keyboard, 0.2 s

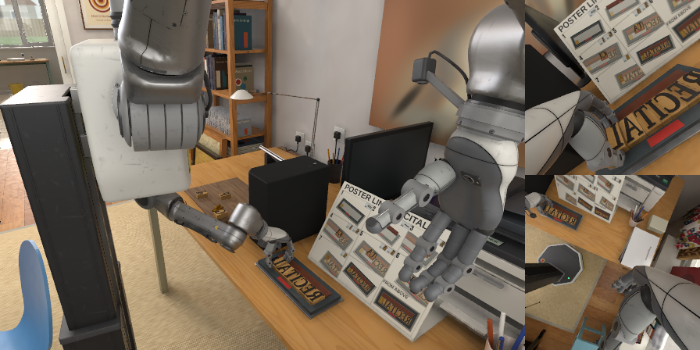R 146 223 307, -74 61 -28, 57 79 22, 104, tips 9 -10 133, 25 112 135, 7 113 135, -11 113 131. L 57 714 920, 5 100 4, -84 6 -54, 46, tips 13 -18 134, 26 -80 135, 7 -80 135, -11 -47 60. Base. Camera 750, 0 40 92, 100 0 0

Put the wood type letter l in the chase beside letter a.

L> d1 s1 x15
